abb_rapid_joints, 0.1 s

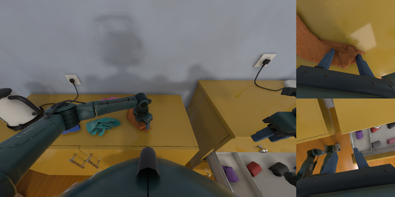R joints 55 112 -49 139 101 -81 32, 260 -383 482, 9 0 -100, -1 -100 0, 45. L joints 65 16 -88 83 67 -82 26, 455 30 254, 0 0 -100, -66 -75 1, 61. Torso joints 426. Base. Head 0 43. Camera 112 0 797, 73 0 -68, 0 -100 0
T_ROB_R: MoveAbsJ [54.9,111.7,-49.2,139.4,100.7,-81.1,32.5], vmax, fine, tool0;
T_ROB_R: g_MoveTo 44.9;
T_ROB_L: MoveAbsJ [65.0,16.4,-88.0,82.5,67.1,-81.9,26.1], vmax, fine, tool0;
T_ROB_L: g_MoveTo 60.8;
Set_torso [426.4];
Set_base [0.0,0.0,0.0];
Set_head [-0.1,43.1];

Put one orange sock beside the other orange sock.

T_ROB_R: MoveAbsJ [54.9,111.6,-49.2,139.3,100.7,-81.2,32.5], vmax, fine, tool0;
T_ROB_L: MoveAbsJ [64.7,16.2,-88.1,82.1,66.9,-81.6,25.9], vmax, fine, tool0;
T_ROB_L: g_MoveTo 49.8;
Set_base [0.1,0.1,0.0];
Set_head [0.0,43.1];
